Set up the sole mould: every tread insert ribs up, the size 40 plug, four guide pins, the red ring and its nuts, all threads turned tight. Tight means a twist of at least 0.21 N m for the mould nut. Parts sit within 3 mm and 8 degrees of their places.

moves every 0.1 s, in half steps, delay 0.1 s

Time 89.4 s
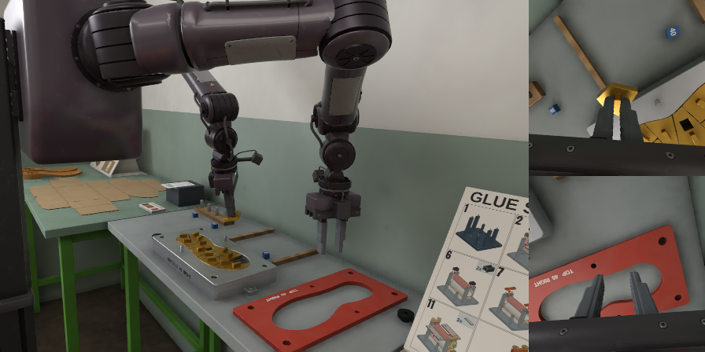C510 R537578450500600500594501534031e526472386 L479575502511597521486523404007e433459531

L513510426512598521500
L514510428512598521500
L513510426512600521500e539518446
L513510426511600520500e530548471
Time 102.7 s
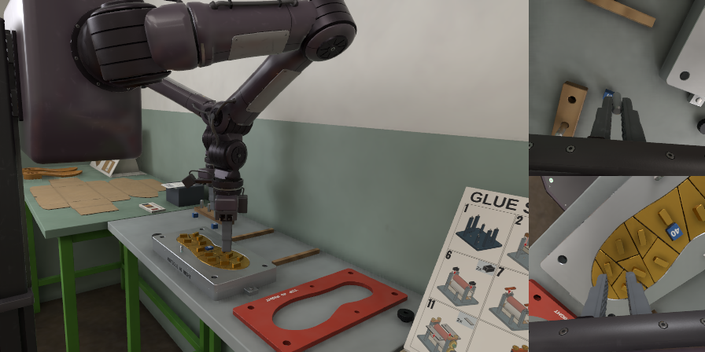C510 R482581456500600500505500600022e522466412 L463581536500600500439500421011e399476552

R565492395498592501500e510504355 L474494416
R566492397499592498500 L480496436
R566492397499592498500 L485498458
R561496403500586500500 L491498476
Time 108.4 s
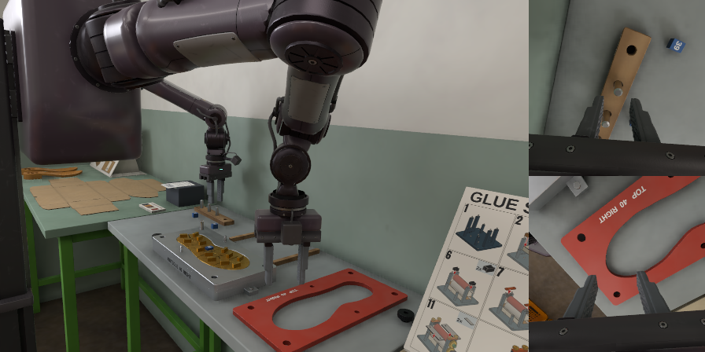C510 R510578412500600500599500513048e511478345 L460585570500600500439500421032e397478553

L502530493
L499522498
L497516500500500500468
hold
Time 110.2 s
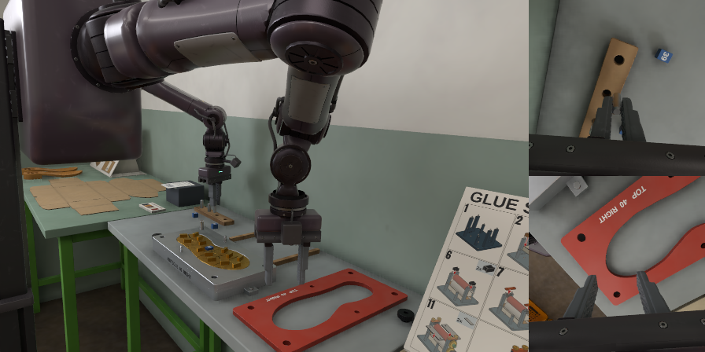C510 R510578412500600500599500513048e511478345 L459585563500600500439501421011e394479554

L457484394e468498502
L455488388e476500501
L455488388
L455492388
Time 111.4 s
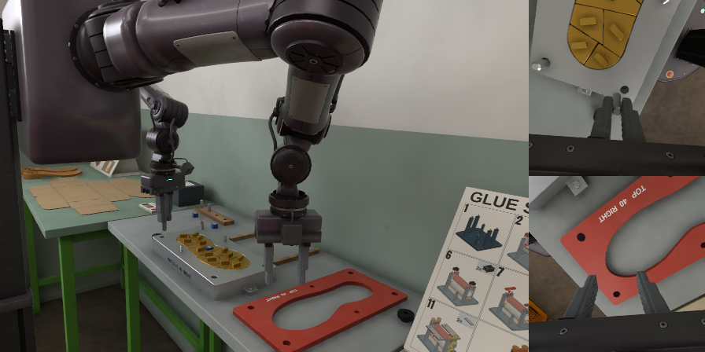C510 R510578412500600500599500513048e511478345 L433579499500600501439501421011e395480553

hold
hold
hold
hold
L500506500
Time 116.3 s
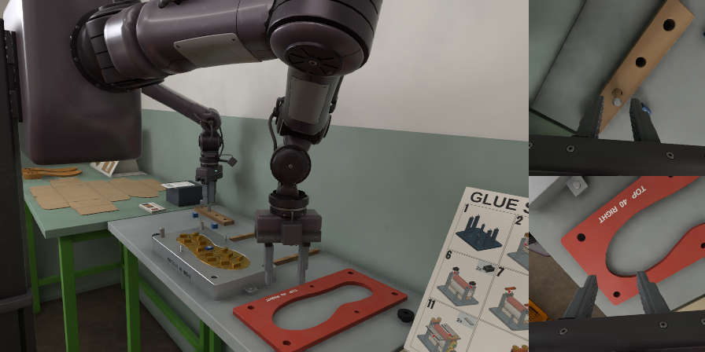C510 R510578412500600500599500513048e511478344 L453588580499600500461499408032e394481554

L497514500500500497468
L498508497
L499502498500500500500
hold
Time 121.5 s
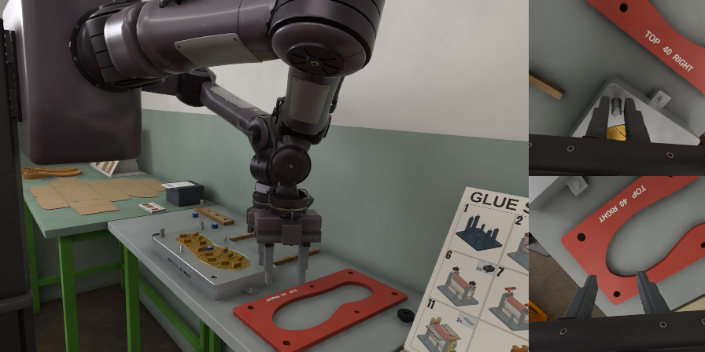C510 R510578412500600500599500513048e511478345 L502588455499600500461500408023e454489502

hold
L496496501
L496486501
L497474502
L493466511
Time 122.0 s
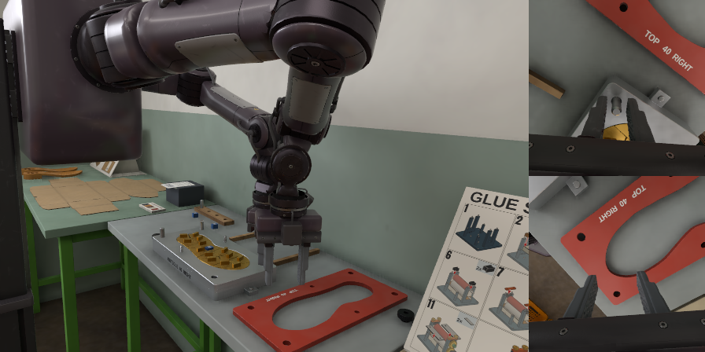C510 R510578411500600500599500513048e511478345 L502587455499600500461500408024e454488502

L487464523
L476466544
L468470566e475462558
L457476588e463454573
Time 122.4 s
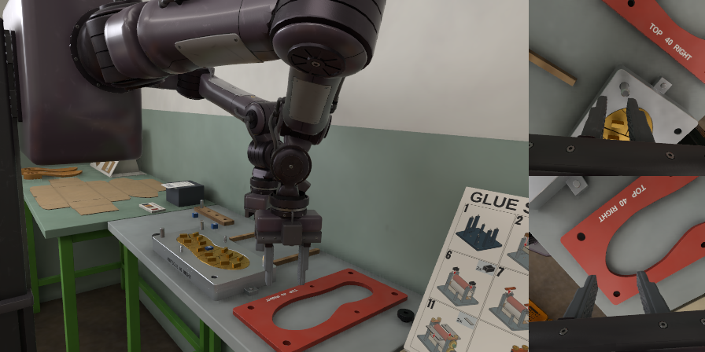C510 R510578411500600500599500513048e511478345 L500580460499600500461500408024e451484509

L451480600500500500508e451464580
L449484604
L449486604
L449488604
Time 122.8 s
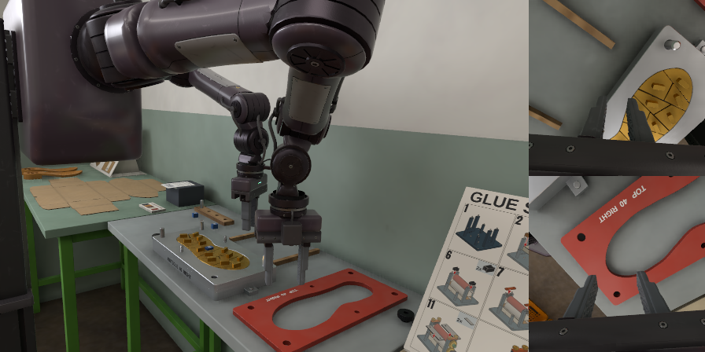C510 R510578412500600500599500513048e511478345 L490575482500600500461500408029e440475527

L449492604
L449496604
L448498602
L449500604e427486540
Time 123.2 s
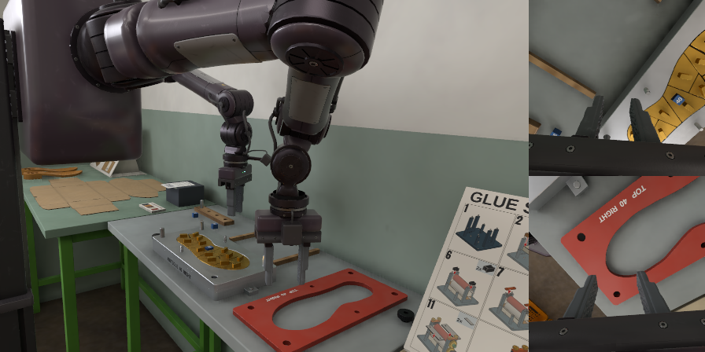C510 R510578412500600500599500513048e511478344 L480574505500600500461500408032e424472542

L449502607
L449502604
L449504604
L449506604
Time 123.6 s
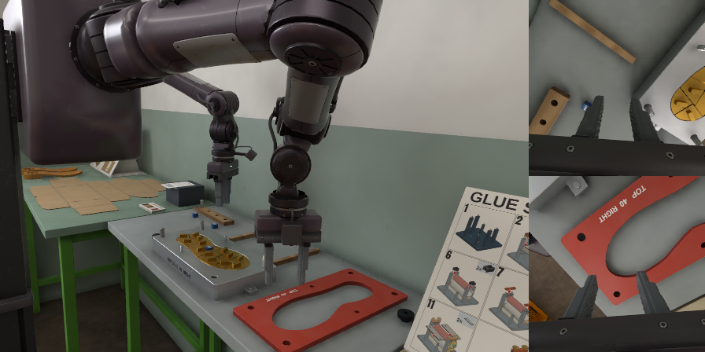C510 R510578412500600500599500513048e511478344 L469574528500600500461500408032e407470550

L451508605
L451508602
L451508602
L449508604e459516507
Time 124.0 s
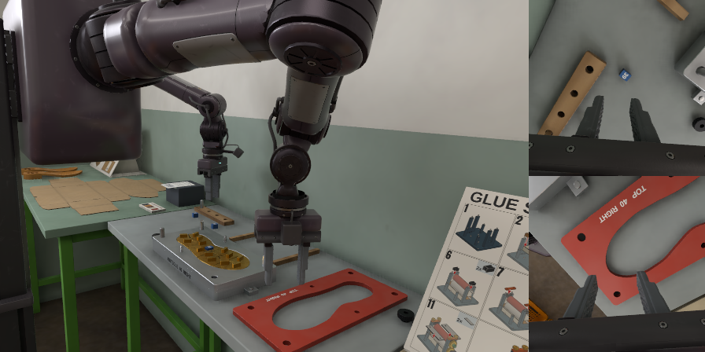C510 R510578412500600500599500513048e511478344 L459576551500600500461499408032e393471553

L449508604e468516505
L451508602e477514503
L454506600e487518503
L457506588
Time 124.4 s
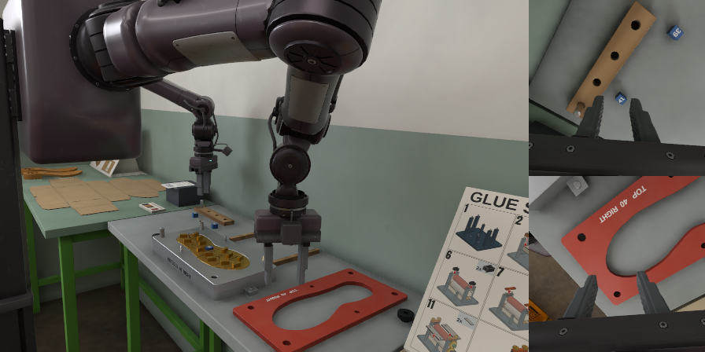C510 R510578412500600500599500513048e511478344 L448578575500600500461500408032e385474554

L463506573
L476504550
L485502527
L493500511
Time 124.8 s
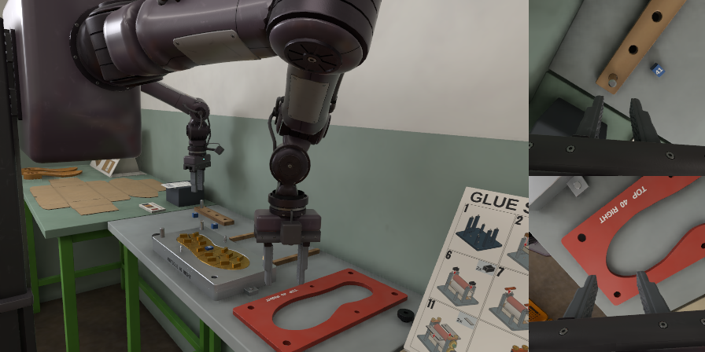C510 R510578412500600500599500513048e511478345 L440579591500600499461499408032e385476554

hold
hold
hold
hold
hold
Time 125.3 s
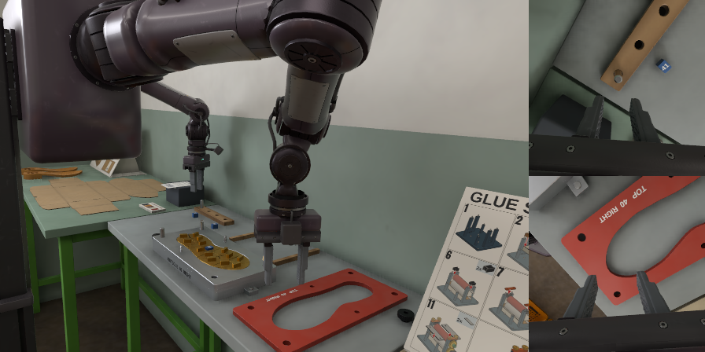C510 R510578412500600500599500513048e511478345 L440580593499600500461500408032e385477554

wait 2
L508508494
L517520489
L521530488
L520536489500500497500
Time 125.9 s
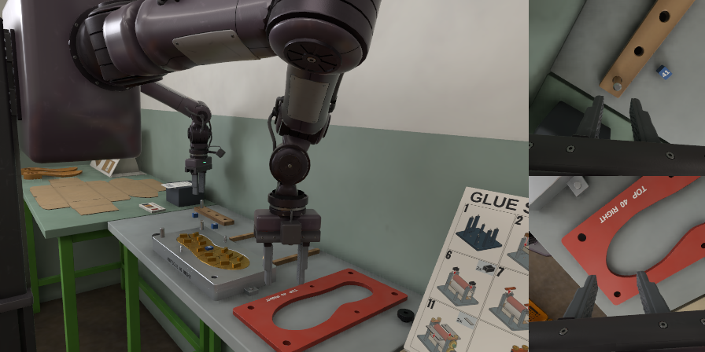C510 R510578412500600500599500513048e511478345 L442583592499600500461500408032e387478554

L509536493
L502530496
L499522498
L499514498500500500468
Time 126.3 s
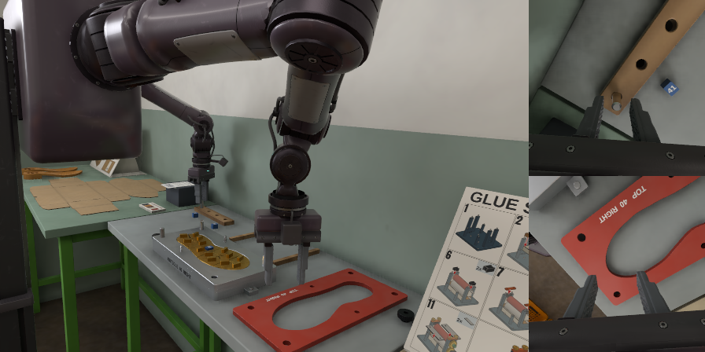C510 R510578412500600500599500513048e511478345 L445591591500600500461500408032e391482554

L499508498
hold
hold
hold
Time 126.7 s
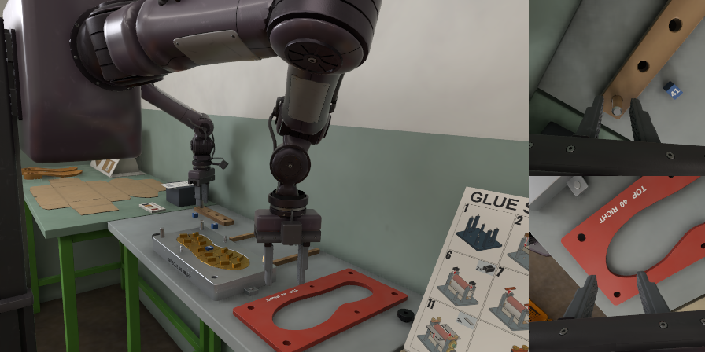C510 R510578412500600500599500513048e511478345 L445592591500600500461500408025e392483554

hold
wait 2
L499496498
L498486497
L499474496
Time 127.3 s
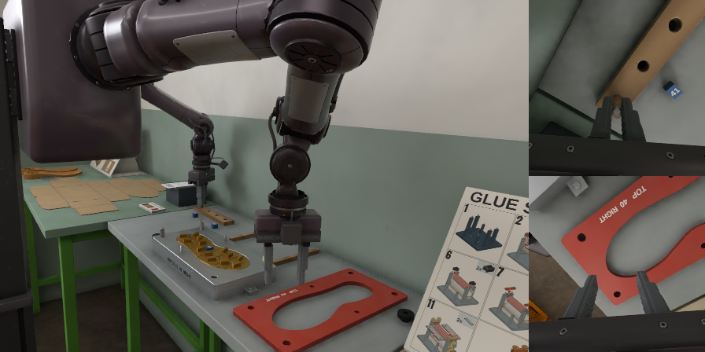C510 R510578412500600500599500513048e511478345 L445592591500600500461500408011e392483554

L500466487
L503466472
L509466450
L513468426
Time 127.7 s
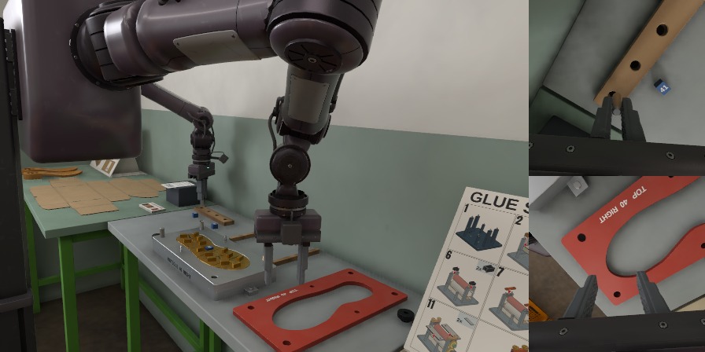C510 R510578412500600500599500513048e511478345 L445586588500600500461500408011e388480554

L517470405
L522472389
L522476383
L522478383
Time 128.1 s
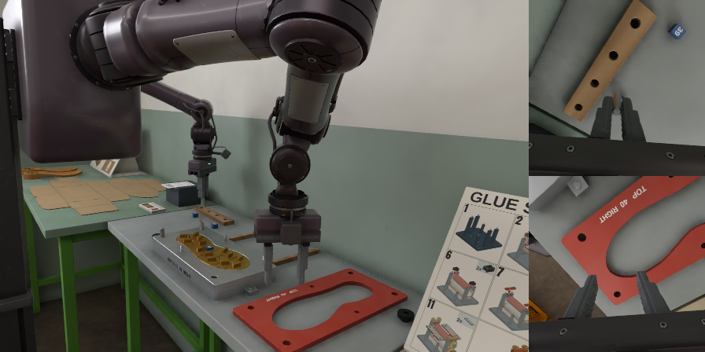C510 R510578412500600500599500513048e511478345 L449580568500600500461500408011e384477554

L523480385
L522484386
L522486383
L521488384e558494493
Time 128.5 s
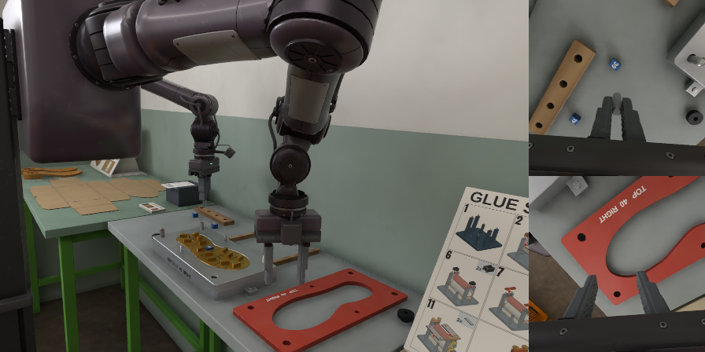C510 R510578412500600500599500513048e511478345 L455575542500600500461500408011e388476554

L521492384
L521494384
L522498383
L521500384
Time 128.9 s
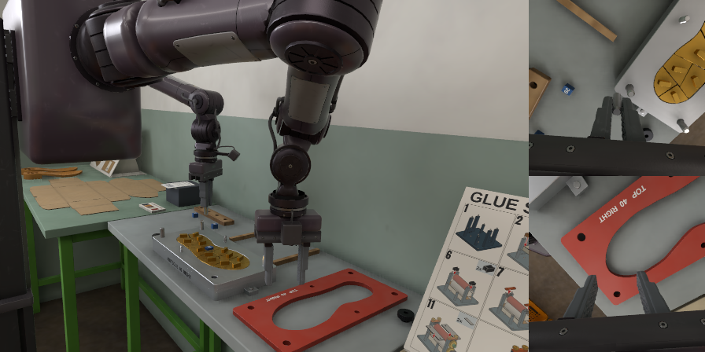C510 R510578412500600500599500513048e511478345 L460573517500600500461500408011e401476552

L522502386e595502458
L521506384e600490446
L522508386e597498439
L522506386
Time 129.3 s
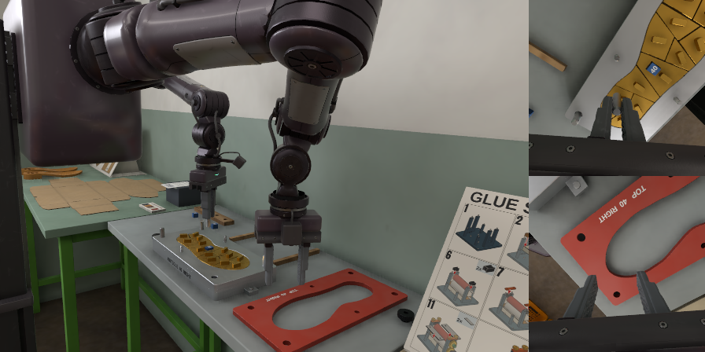C510 R510578412500600500599500513048e510479344 L465575491500600500461500408011e422477543

L520508387
L519510388e580500414
L519510385e576496402
L520510387
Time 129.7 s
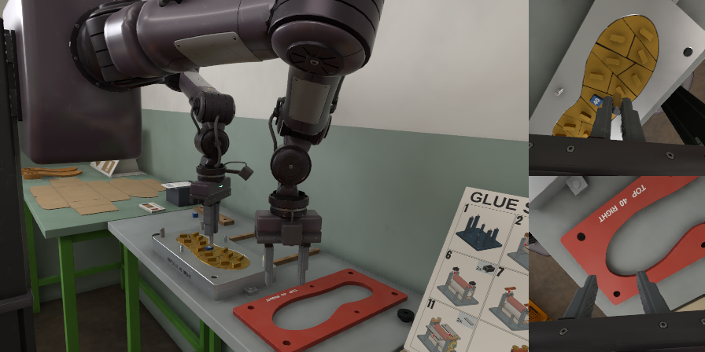C510 R510578412500600500599500513048e511478345 L470577465500600500461500408011e441478526

L517508400
L514506420
L509504447
L504504469
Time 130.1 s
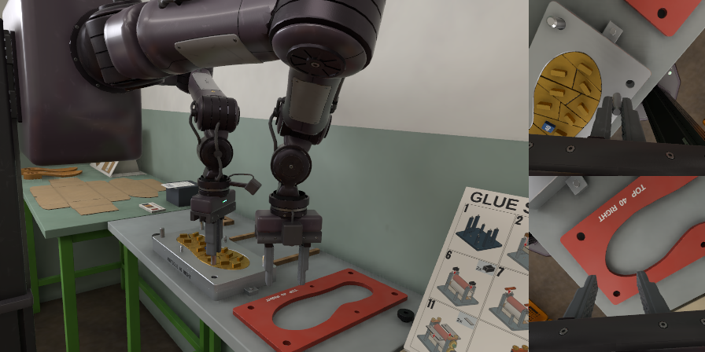C510 R510578411500600500599500513048e511478345 L475579443500600500461500408011e452481507

L499502486
hold
hold
hold
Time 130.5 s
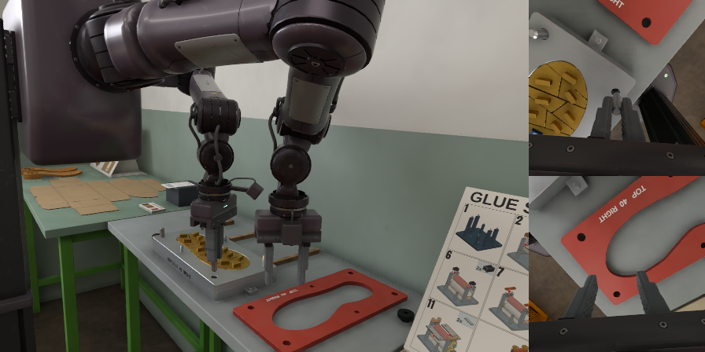C510 R510578412500600500599500513048e511478345 L475580439500600500461500408011e454483503

hold
L497498502
L497498505
hold
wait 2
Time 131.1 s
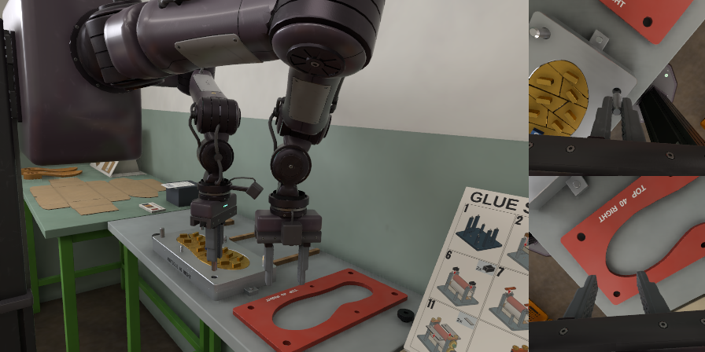C510 R510578411500600500599500513048e511478345 L475580439500600500461500408011e453482504

L497506500
L497514500
L497520500
L497524502
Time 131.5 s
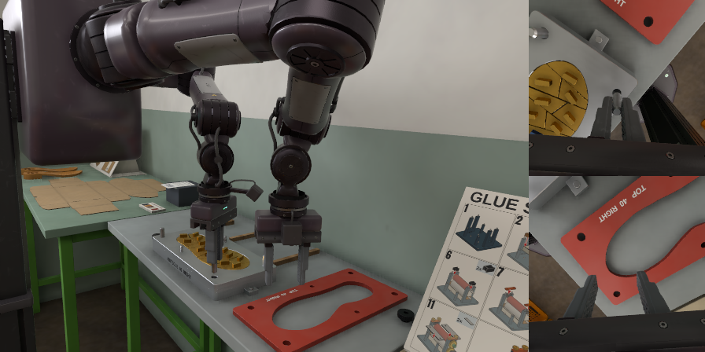C510 R510578411500600500599500513048e511478345 L475581439500600500461500408011e454483504

L496524501
L497520500500500500500
L497514500
L497508500500500500513
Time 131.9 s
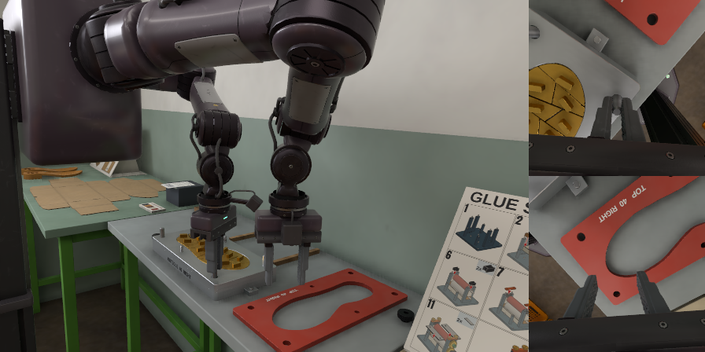C510 R510578412500600500599500513048e511478345 L475586439500600500461500408011e454486503

L497504500
hold
hold
L498496501
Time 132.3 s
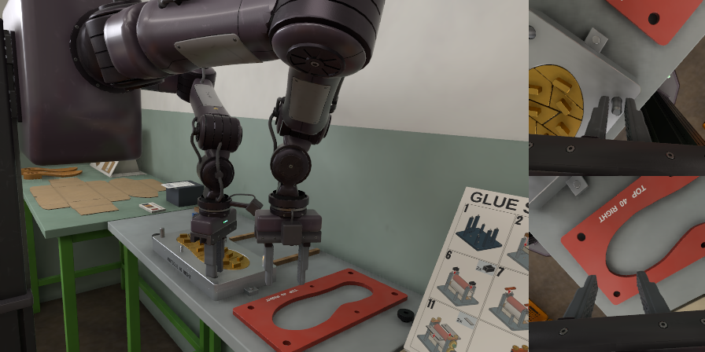C510 R510578411500600500599500513048e511478345 L475588439500600500461500408024e454487502

L497484500
L498472501500498500500
L506468508500492500500
R497498502500502500500 L516468518500486500538
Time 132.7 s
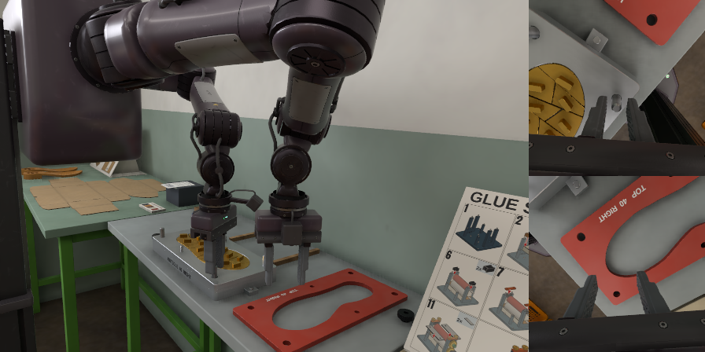C510 R510578411500600500599500513048e511478345 L475585439500600500462500408024e454485503

R498498507500510500500 L532472531500472500500
R497500512500520500500 L549478546500456500500
R497500525500540500500e519504524 L567486559500442500500
R499500537500560500500e525502539 L579492570500434500500e497482510
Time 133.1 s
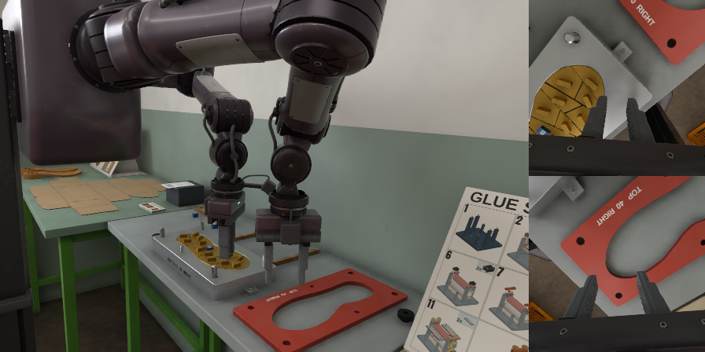C510 R510578413500600500600500505048e512478346 L483579446500600500483500402026e452483507

R499502547500578500500 L583496572500430500500e500484500
R499500554500590500500 L581498571500432500500
R497500551500584500500 L570502562500440500500
R497500541500570500500 L557504549502450499500
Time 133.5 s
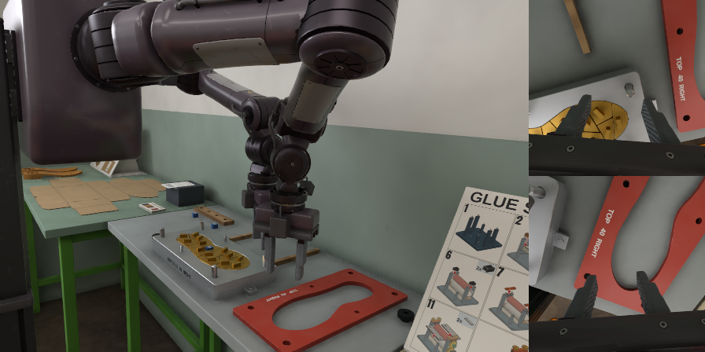C510 R511579423500600500587500450048e518478357 L501578461499600500534500406062e452482508

R497500528500550500500 L539502533502466499500
R497500515502530499500 L520502519500480497500
R498498507502512499500 L506500508
hold
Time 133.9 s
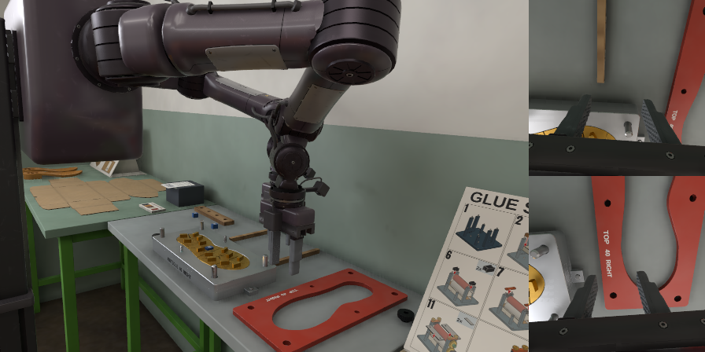C510 R511579430500600500561500421048e521479364 L511579469500600500559500419062e452484506

R496498501500500500500
L498500501500500500500
hold
hold
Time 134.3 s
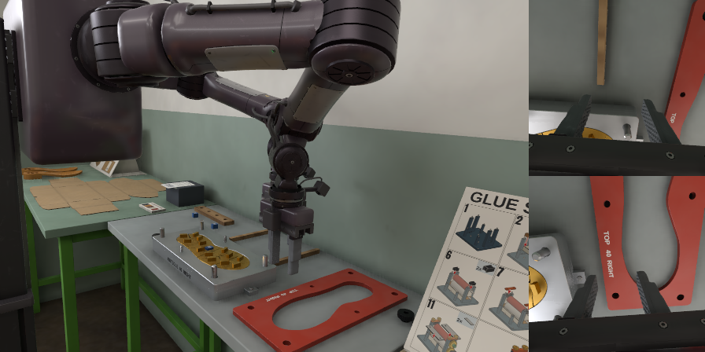C510 R511579430500600500560500420048e522479364 L512579470500600500560500420062e452484506

L494498499
hold
B500497500
B500487500
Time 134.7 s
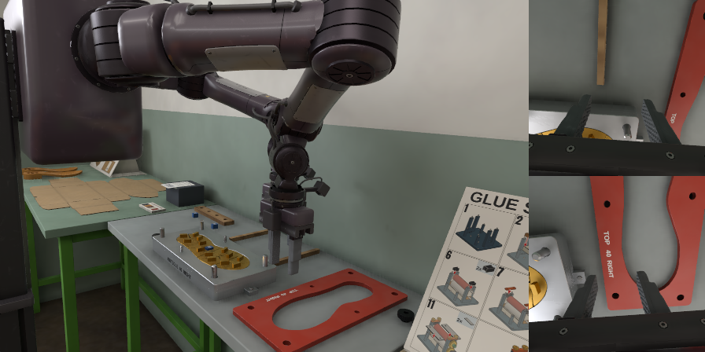C510 R511579430500600500560500420048e522479364 L512579470500600500560500420062e452484506

B500475500
B500464501
B500457500
B500455500
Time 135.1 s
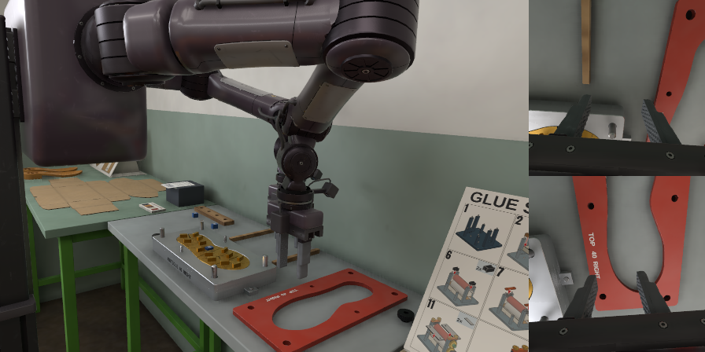C510 R516579423500600500560500420048e527479356 L517579463500600499560499420062e458484498

B500459500
B500467501
B500478501
B500491500
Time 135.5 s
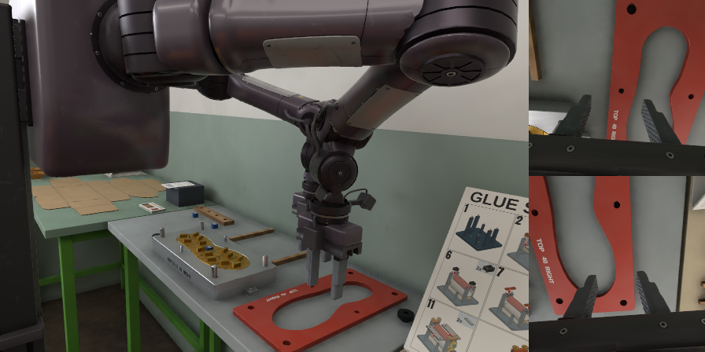C510 R528580407499600501560501420048e539479342 L529580447499600500560500420062e469484484

hold
hold
hold
hold
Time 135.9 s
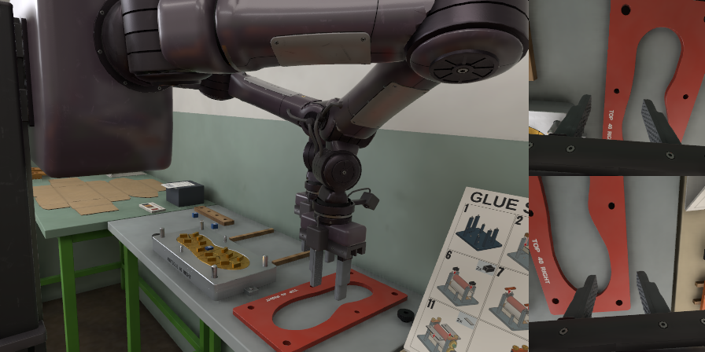C510 R529579407500600500560500420048e540479341 L530579447500600499560500420062e470484483

R503500495
hold
hold
hold
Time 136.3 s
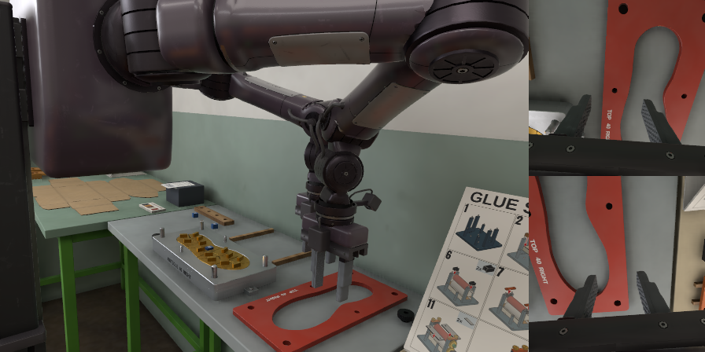C510 R530579406500600501560501420048e540479340 L530579446500600500560500420062e471484482

hold
R496512498 L496510498
R498526497 L496524498
R498534497 L496536498
